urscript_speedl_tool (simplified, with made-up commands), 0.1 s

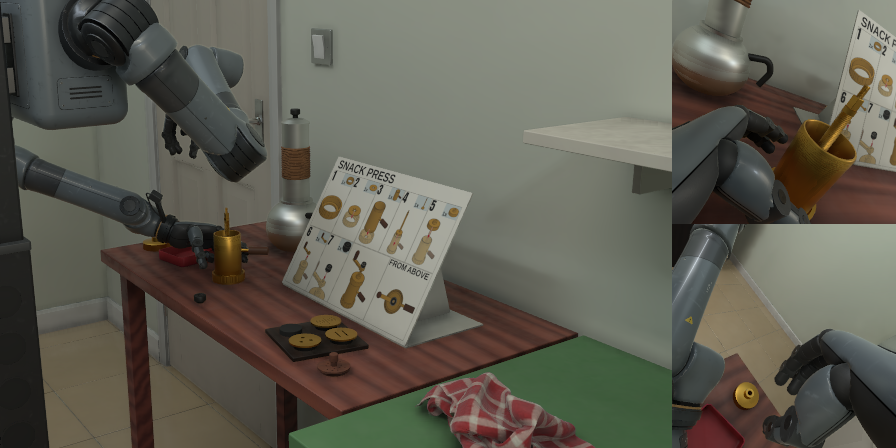R -339 360 1935, -3 100 8, -83 -7 55, 34, tips 17 22 123, 26 72 124, 6 73 125, -13 40 66. L -242 573 1808, 57 47 -68, -77 0 -64, 90, tips 17 6 124, 28 -100 125, 6 -100 125, -13 -41 66. Base. Camera 616, 0 27 96, 100 0 0

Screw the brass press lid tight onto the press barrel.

right: speedl(in_tool([0.000, 0.000, 0.000, 0.00, 0.00, 0.00]), a=5)
right: rq_move(163)
right: set_thumb([0.000, 0.000, 0.000])
right: set_index([0.000, 0.000, 0.000])
right: set_middle([0.000, 0.000, 0.000])
right: set_ring([0.000, 0.000, 0.000])
left: speedl(in_tool([0.036, -0.010, 0.062, -0.16, 0.00, 0.09]), a=5)
left: rq_move(16)
left: set_thumb([0.000, 0.000, 0.000])
left: set_index([0.000, 0.000, 0.000])
left: set_middle([0.000, 0.000, 0.000])
left: set_ring([0.000, 0.000, 0.000])
set_base([-0.023, 0.000, 0.18])
